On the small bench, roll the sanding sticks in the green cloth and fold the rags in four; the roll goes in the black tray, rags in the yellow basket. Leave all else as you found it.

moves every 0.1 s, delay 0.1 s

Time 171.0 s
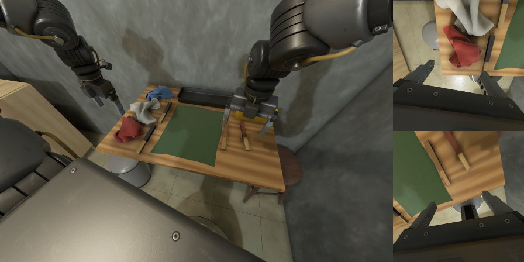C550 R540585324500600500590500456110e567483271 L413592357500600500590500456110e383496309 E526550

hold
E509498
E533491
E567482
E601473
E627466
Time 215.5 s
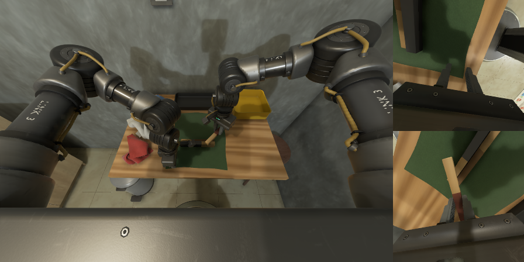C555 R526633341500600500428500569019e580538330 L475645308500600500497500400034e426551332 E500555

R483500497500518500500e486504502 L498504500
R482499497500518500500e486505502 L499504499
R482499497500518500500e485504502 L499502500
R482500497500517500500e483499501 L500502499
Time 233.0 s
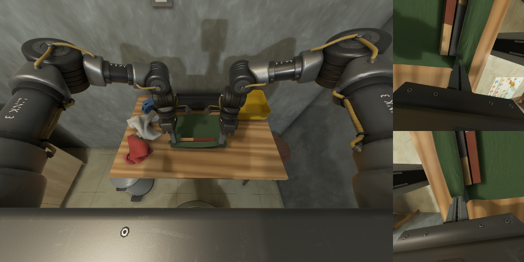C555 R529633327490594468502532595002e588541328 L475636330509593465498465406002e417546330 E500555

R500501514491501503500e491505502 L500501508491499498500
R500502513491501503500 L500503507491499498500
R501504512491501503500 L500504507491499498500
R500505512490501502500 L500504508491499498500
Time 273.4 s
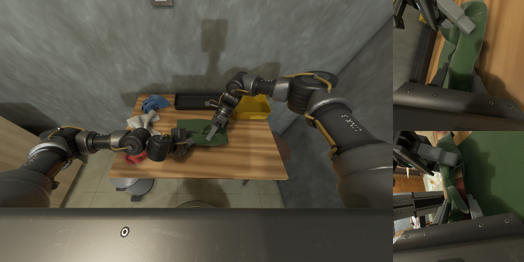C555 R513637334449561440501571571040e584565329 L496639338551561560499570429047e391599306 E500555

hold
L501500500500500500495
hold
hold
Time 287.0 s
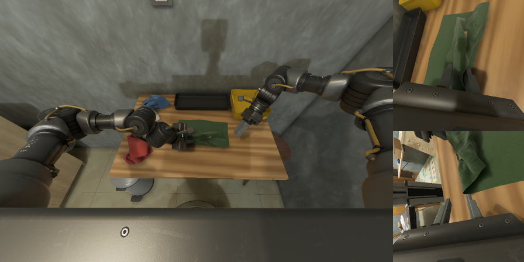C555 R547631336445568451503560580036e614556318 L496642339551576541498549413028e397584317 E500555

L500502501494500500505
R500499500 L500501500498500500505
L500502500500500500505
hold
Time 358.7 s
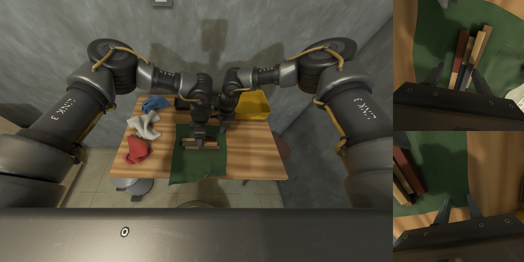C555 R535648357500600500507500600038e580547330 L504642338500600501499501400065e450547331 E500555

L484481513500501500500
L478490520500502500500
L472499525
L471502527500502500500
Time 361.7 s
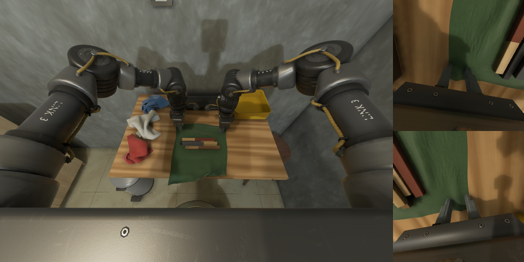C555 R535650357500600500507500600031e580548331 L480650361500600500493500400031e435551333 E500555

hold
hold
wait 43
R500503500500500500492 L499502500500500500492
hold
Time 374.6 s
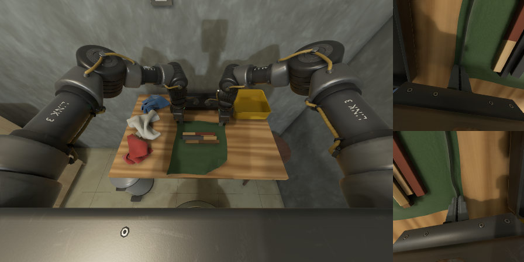C555 R535649366500600500507500600002e575549331 L480649370500600500493500400002e439551332 E500555

R501500511 L500500511
R501500510 L500500510
R500500507 L500500506
R500500504 L500500504
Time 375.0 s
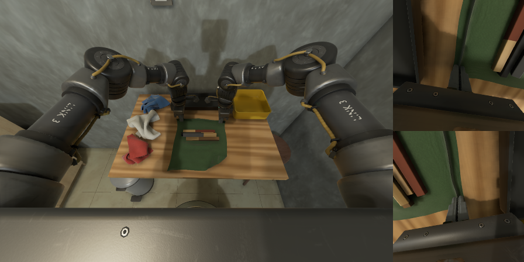C555 R535649370500600500507500600002e573549331 L480649374500600500493500400002e443552332 E500555

R500500502
hold
hold
hold
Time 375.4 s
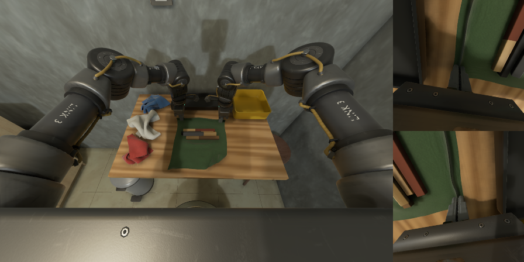C555 R535649371500600500507500600002e572550331 L480649375500600500493500400002e444553332 E500555

R500498500 L500497500
R500495500 L500494499
R500491498502500501500 L500489498502500499500
R500487496505499502500 L500486496505501498500
R500485495508498503500 L499483495507501497500e473481501
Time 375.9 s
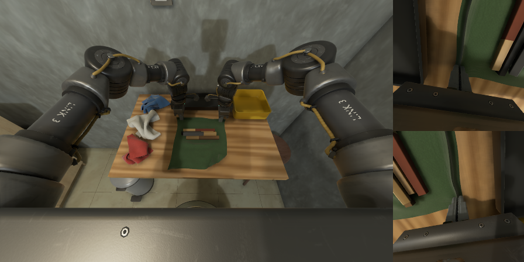C555 R535648371500600501507499600002e573548331 L480647374501600501493501400002e442551332 E500555

R499485494510498503500 L499483493508501497500
R500486492511498504500 L500483491509501496500
R500487490510498504500 L500486489509501496500
R500487490510498504500e523489494 L500486489509501496500
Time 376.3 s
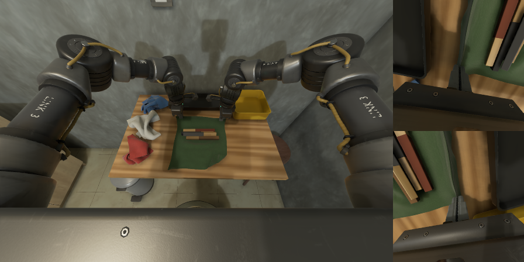C555 R535643369496599514504486599002e583544330 L480641372505599512492512401002e432545332 E500555

R499489489510498503500e519488494 L499488487509501496500
R499491487510498503500e519492494 L499488486509501496500
R499491487509498503500 L499490485508501496500
R500493486509498503500 L500492484508501496500
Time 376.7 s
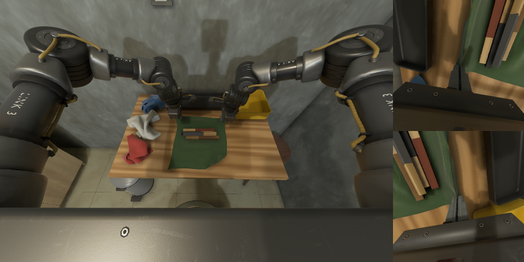C555 R535638365490596527503473596002e591540327 L479636367511596524492525404002e421541331 E500555

R500495486510498504500 L499494484508500496500
R500496485510498504500 L499495484509501496500
R500497485510498503500 L499496483509501496500
R500499485509498503500 L499499483508501496500
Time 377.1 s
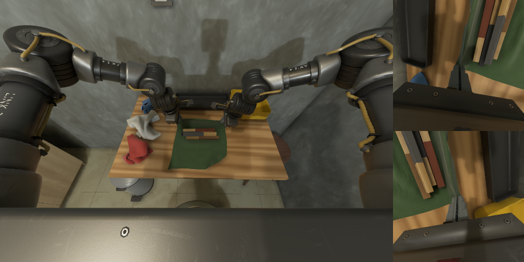C555 R534635358484590541502459591002e599540325 L479633360517591537492539408002e413541329 E500555

R500501486509498503500 L499501484508501496500
R500503487509498503500 L499503484508501497500e494506499
R500504486510498503500 L499504484509501497500e496508500
R500506486510498503500 L500506484509501497500e497511500
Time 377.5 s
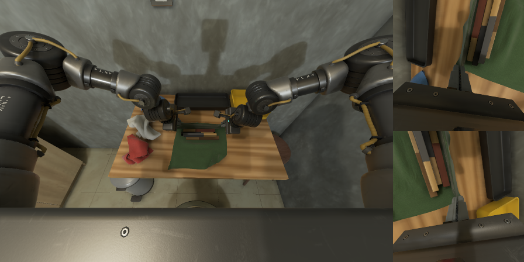C555 R534636353479583551501448585002e603545324 L479633354522586547494549413002e410543328 E500555

R500507487510498503500 L499508484508501496500
R500509488509498503500 L499509486508500496500
R499510489509498504500e523533488 L498511487508500496500
R498510491509497504500e527537482 L500512489509501496500
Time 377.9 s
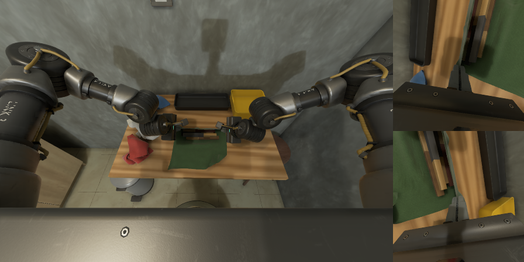C555 R534638348475576560501438579002e607552322 L479636349526579555495558419002e408548328 E500555

R500509493508498503500e527537480 L500513490508502496500
R501506496506499501500e522532482 L501513493508501497500
R501503499504500501500e516524485 L499511497507501497500
L499508500506500498500
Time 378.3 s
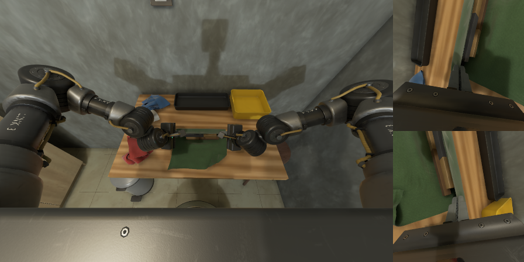C555 R534642345471569567502431572002e616565316 L479641345531571563497567426002e401561325 E500555

L498505502
L499502502
hold
hold
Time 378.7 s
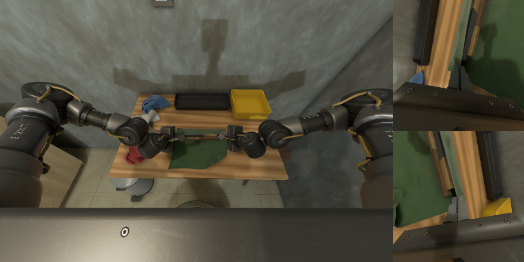C555 R534642345471567568502429571002e618568314 L479643345532567566499570429002e396569322 E500555

hold
hold
hold
hold
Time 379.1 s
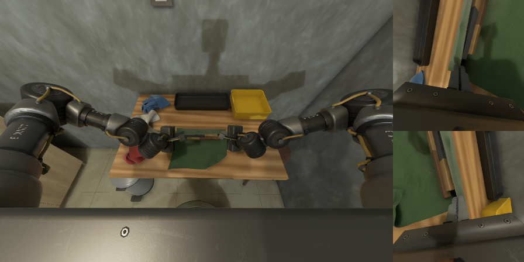C555 R534642345471567568502429571002e618569313 L479643345532567566499571429002e395569321 E500555

hold
L499500501501500500500
hold
L499501500500500500500
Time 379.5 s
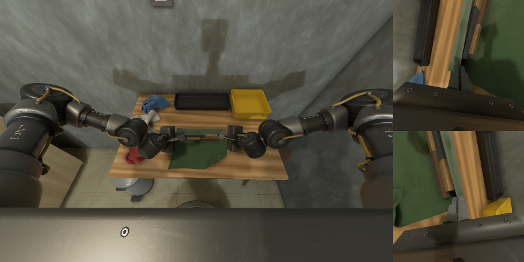C555 R534642345471567568502430571002e618568313 L479643345533567567499571430002e395569321 E500555

hold
hold
hold
L499500501
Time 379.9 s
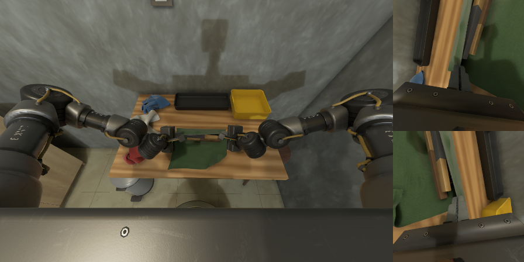C555 R534642345471567568502429571002e618568313 L479643345533567567499571429002e394570321 E500555

hold
hold
hold
hold
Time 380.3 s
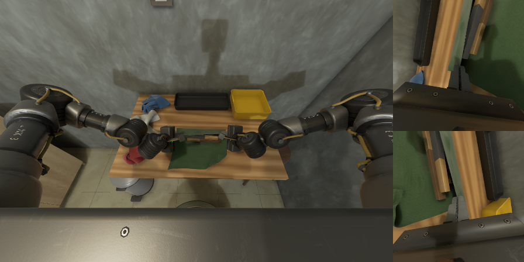C555 R534642345471567568502429571002e618568313 L479643345533567567499571429002e394570321 E500555

hold
hold
hold
hold
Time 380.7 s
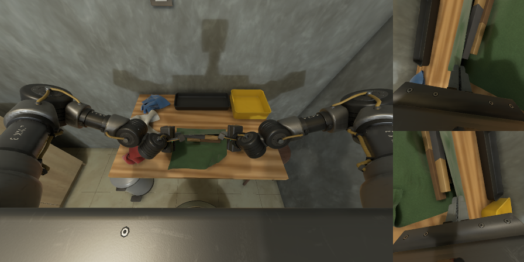C555 R534642345471567568502429571002e618568313 L479643345533567567499571429002e394570321 E500555

hold
hold
hold
hold
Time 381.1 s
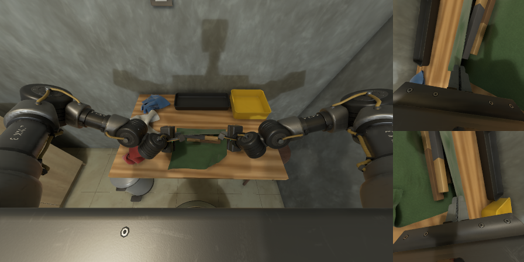C555 R534642345471567568502429571002e618568313 L479643345533567567499571429002e394570321 E500555

hold
hold
hold
hold
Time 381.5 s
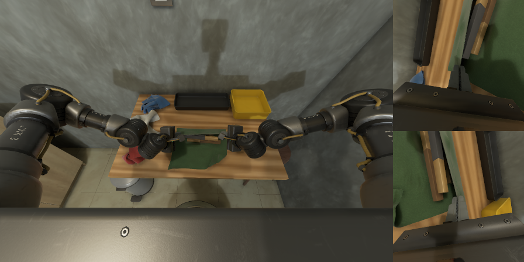C555 R534642345471567568502429571002e618568313 L479643345533567567499571429002e394570321 E500555

hold
hold
hold
hold
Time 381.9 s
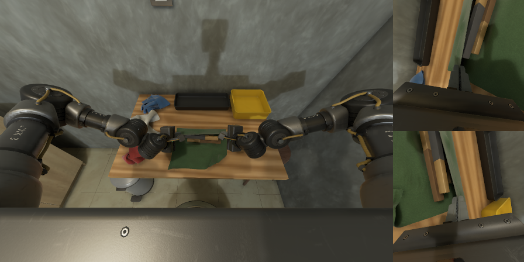C555 R534642345471567568502430571002e618568313 L479643345533567567499571429002e394570321 E500555

hold
hold
R500500499 L499501499
R500501498 L499502498
R500503496 L499503496
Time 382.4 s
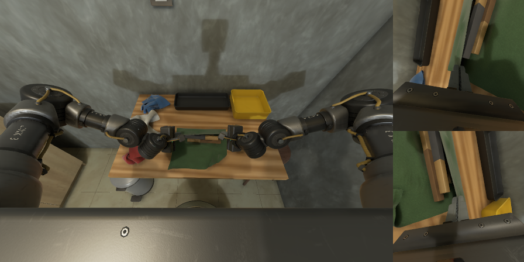C555 R534642345471567568502429571002e618569313 L479643344533567567499571429002e394570321 E500555

R500505494 L499503495
R500504494 L499502495
R500502496501500500518 L500502497500500500518
L500501499
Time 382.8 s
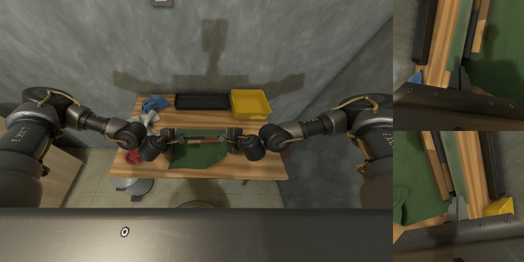C555 R534644343471567568502429571002e619572312 L478644342533567567499571429002e394572320 E500555

R500500500
hold
hold
hold
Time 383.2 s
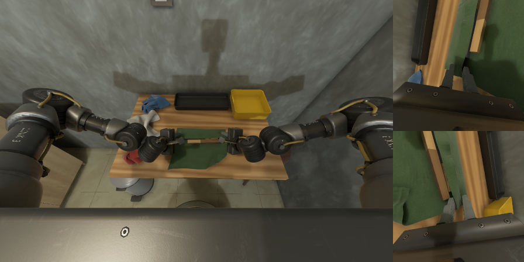C555 R534644343471567569502429570020e620573311 L478645342533567567499571429020e394572320 E500555

L500500499
R499501498 L500500497
R499501495 L500500495
R499501490 L500499491
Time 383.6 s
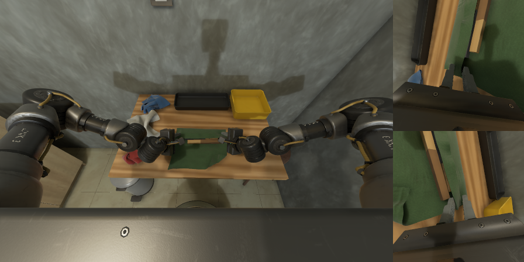C555 R534644343471567569502429570020e620573311 L478645342533567567499571429020e393572320 E500555

R500500487499499500500 L500499487
R500499485498499500500 L500498484499500501500e508496507
R498497484497500500500e491488511 L501497483497500501500e522483516
R496495486496500500500e473465527 L502494487495500500500e539468525
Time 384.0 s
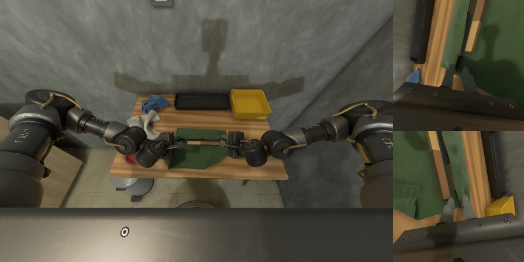C555 R534644338471568567502430571020e621575310 L479644336532568566498570429020e394573320 E500555

R498494489494500500500e459447536 L500494490494500500500e547460525
R501494492493500499500e452441536 L497492494493499501500e548454522
R503492492490501498500e450441529 L496491494491499502500e540453516
R503489492488502497500e455448520 L498488493489498503500e531457509
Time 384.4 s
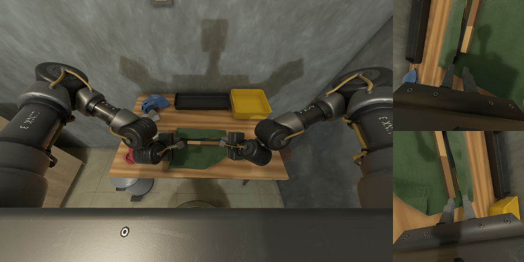C555 R533640332470574561502437578020e604553323 L479640332532574559498563422020e413555329 E500555

R503488492487502497500e469457511 L499487492487498503500e519460504
R501488492487502498500e484467504 L499487492487498503500
R501490492488501498500e495476499 L499488492488499502500
R500489493490501498500e499482498 L500488493490500502500
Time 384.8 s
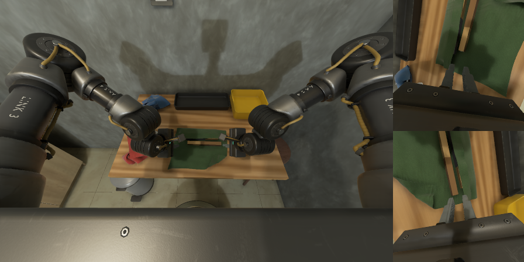C555 R534636330473583549502449586020e597543326 L478636329528583548498551414020e417544330 E500555

R500493495492501499500e499488499 L500492495493500501500
R500495497495501499500 L500495497496500501500
hold
L500499500499500500500
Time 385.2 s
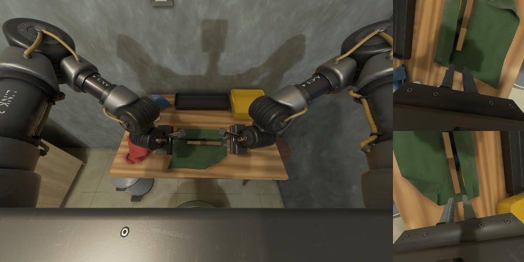C555 R534634328475588542502458591020e597537325 L478633327527587541498543410020e417538330 E500555

hold
L500500500
L500500499500500500520
L502500500500501501500
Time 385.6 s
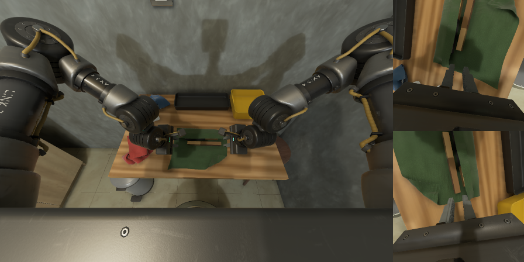C555 R534634328475588542502458591020e597536325 L478633327527587540498542409020e416537329 E500555

L503500502500504501500
L507500504499508503500
L509500506498513505500
L512500508497516507500
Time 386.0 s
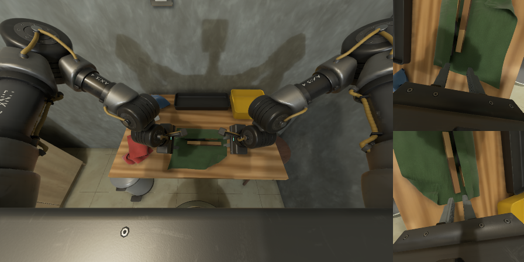C555 R534634328475588542502458591020e597536325 L480634328527589537490541409040e415538329 E500555

L513500509497518507500
L514500508497518507500
L514500508498518507500
L513500509498518508500
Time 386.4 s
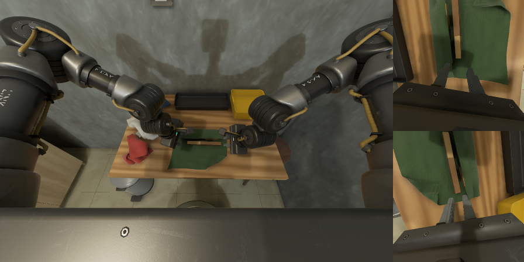C555 R534634328475588542502458591020e596536325 L485634331526593527465535413040e416537329 E500555

L513500509497519508500e517493502
L513499509497519508500e518492502
L513500508497518507500e521491501
L512500508498518507500e522494501
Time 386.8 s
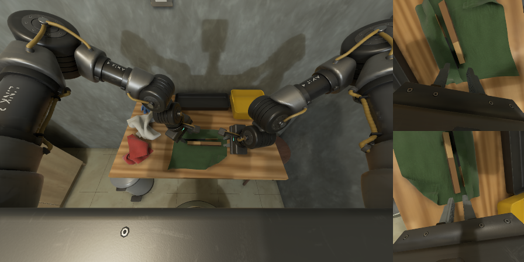C555 R534634328475588542502458591020e596537325 L490634335522596517440527425040e423535330 E500555

L512500509497518508500
L512499509497518508500
L512500509497518507500
L513500509498519507500
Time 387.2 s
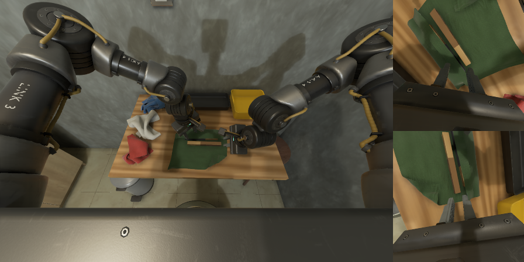C555 R534634328475588542502458591020e596536325 L495634338515599509421517441040e432532331 E500555

L512499510498518507500
L512499509498518508500
L511500509498518507500
L511501508498519506500
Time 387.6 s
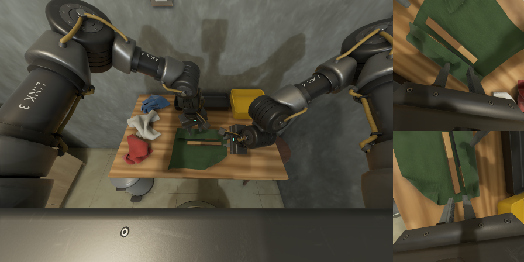C555 R534634328475588542502458591020e596536325 L500634342506600503407507463040e443531330 E500555

L509502507499519505500
L508505506499520503500
L506509504500520502500
L505515503500516500500e508513501
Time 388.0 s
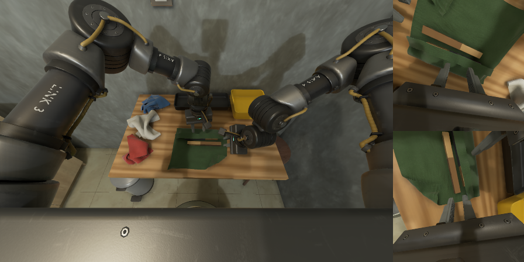C555 R534634328475588542502458591020e596536325 L503635345500600500401500489040e453531329 E500555

L503523501500511500500e504521503
L501523501
L500518500
L500511500
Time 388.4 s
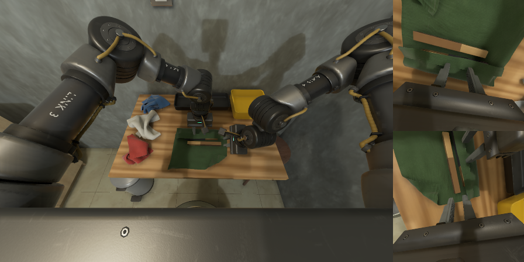C555 R534634328475588542502458591020e597536325 L505643345500600500400500502040e456537329 E500555

L500509499501500500500
L500507500e496510502
L500505499e496512502
L500505500
